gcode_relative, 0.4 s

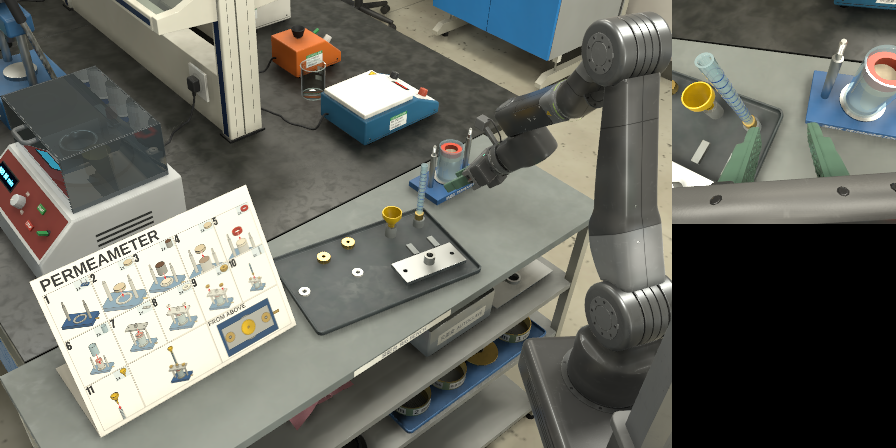R 542 200 123, 44 53 -73, 77 -63 0, 44. Base. Camera -778 572 1140, 76 -6 -65, -7 -100 1

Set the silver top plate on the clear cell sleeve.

G91 G1 X-87.6 Y23.1 Z-15.3 A-0.8 B0.4 C7.4 S44.3
